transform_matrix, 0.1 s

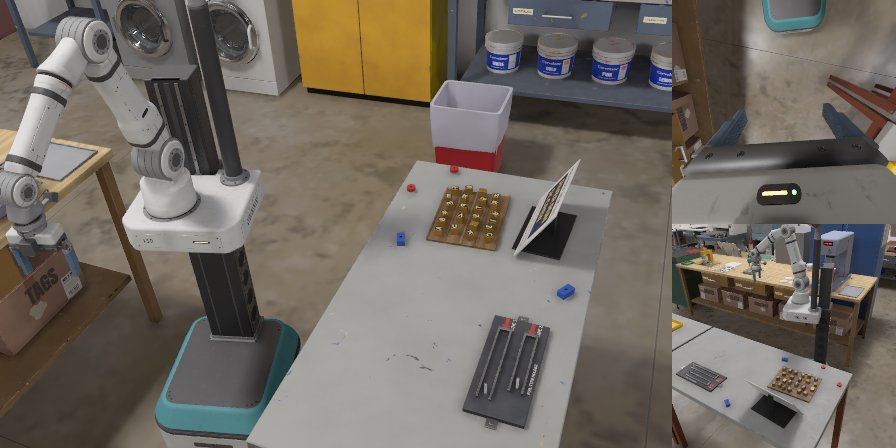R 485 -108 274, 0 0 -100, 0 100 0, 110. Base. Camera 1521 796 1244, -77 -17 -61, -15 98 -9
matrix: -1.000 0.000 -0.001 0.485 0.000 1.000 0.001 -0.108 0.001 0.001 -1.000 0.274; gripper: 0.110
base: 0.000 0.000 0.000

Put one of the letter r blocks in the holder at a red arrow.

matrix: -1.000 0.000 -0.002 0.486 0.000 1.000 0.001 -0.108 0.002 0.001 -1.000 0.274
base: 0.029 0.000 0.035
